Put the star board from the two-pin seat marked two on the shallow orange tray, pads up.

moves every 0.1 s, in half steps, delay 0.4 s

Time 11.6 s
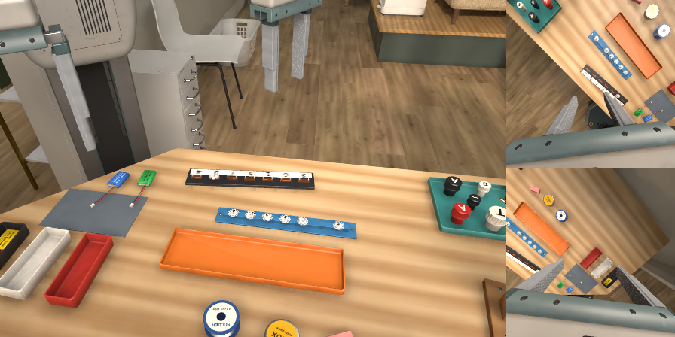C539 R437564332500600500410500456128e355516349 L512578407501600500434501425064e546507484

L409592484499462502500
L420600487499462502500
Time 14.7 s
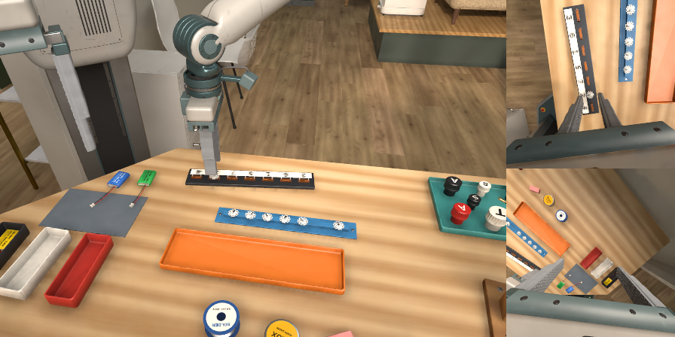C539 R436564332500600500410500456128e355516349 L480621401500600500493500400030e538521453

L499508502
hold
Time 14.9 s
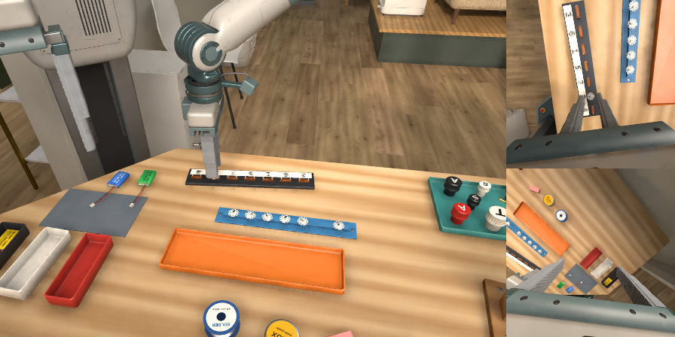C539 R436564332500600500410500456128e355516349 L480625401500600500493500400030e538523452

hold
L497498501500500500484
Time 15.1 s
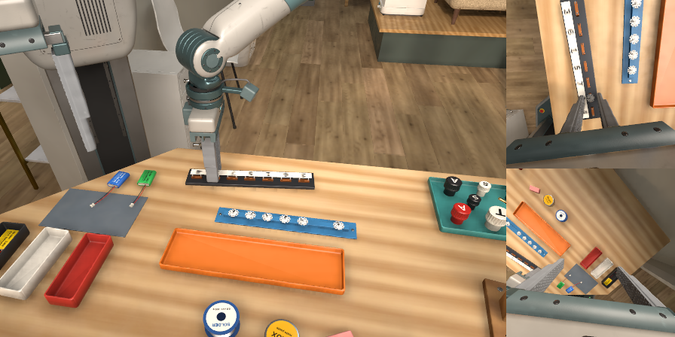C539 R436564332500600500410500456128e355516349 L480627401500600500493500400030e538524452

hold
hold
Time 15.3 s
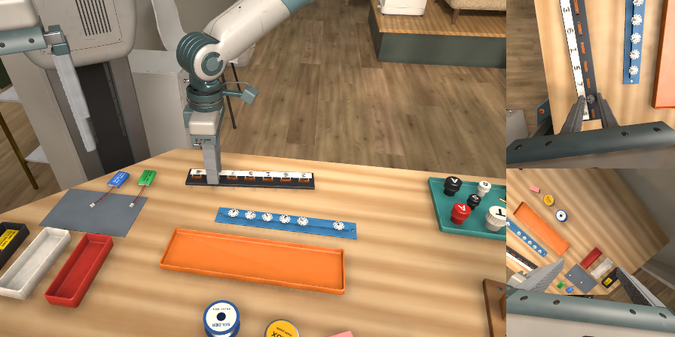C539 R436564332500600500410500456128e355516349 L480628401500600500493500400030e538525452

hold
L499498502500500500493
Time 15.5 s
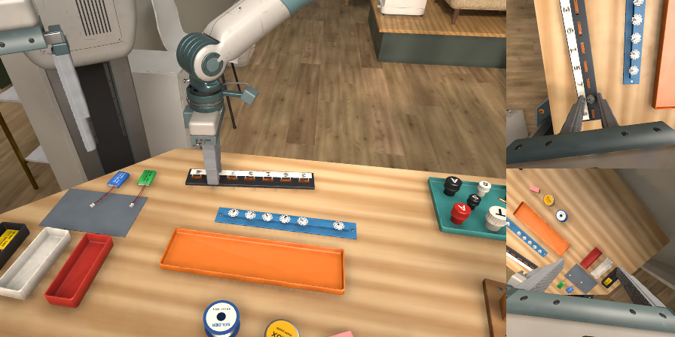C539 R436564332500600500410500456128e355516349 L480628401500600500493500400030e538525452

L499498502500500500504
hold
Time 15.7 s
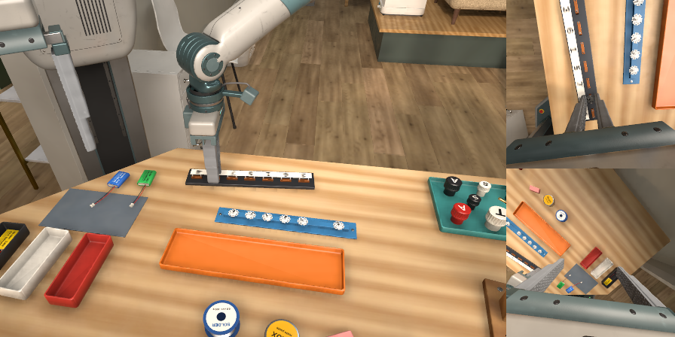C539 R436564332500600500410500456128e355516349 L480628401500600500493500400019e538525452

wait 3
L497494501
L497488501
L497478501
L498472499
L500466489
L502462475e492480492
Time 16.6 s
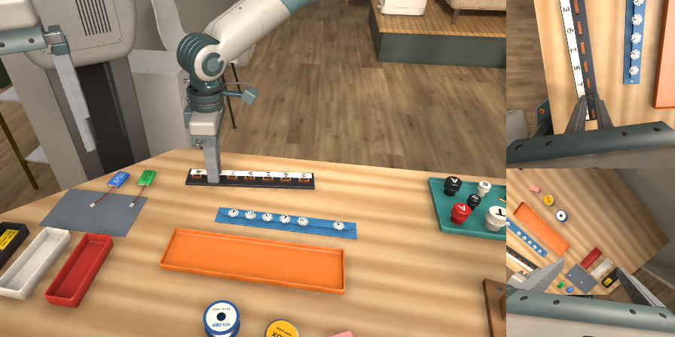C539 R436564332500600500410500456128e355516349 L480627401500600500493500400019e538525452

L505464448e484480478
L508468421e475484463
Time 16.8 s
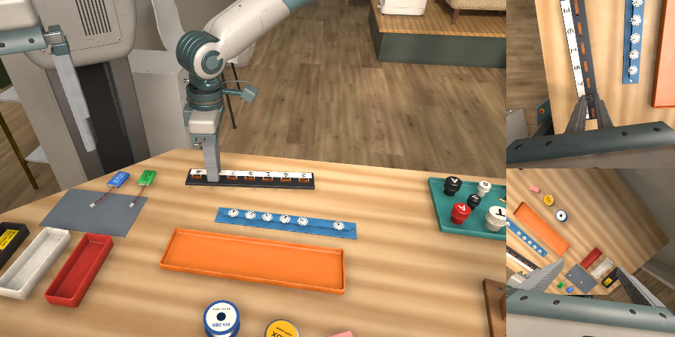C539 R436564332500600500410500456128e355516349 L480626401500600500493500400019e538523452

L509476399e466496448
L512482386e459504439
